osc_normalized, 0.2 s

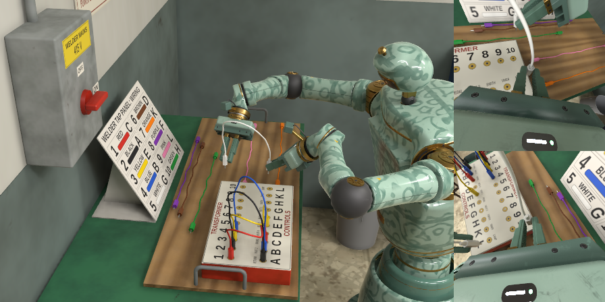R 639 -64 140, 32 65 -69, 90 -44 0, 14. L 509 -12 140, 62 -49 -62, -62 -78 0, 14. Base. Camera 785 1448 993, -8 -87 -48, -100 9 1

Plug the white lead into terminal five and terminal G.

[0.000, 0.000, 0.000, 0.000, 0.000, 0.000, 1.00, 0.000, 0.000, 0.000, 0.000, 0.000, 0.000, 1.00, -0.148, 0.193, 0.101]
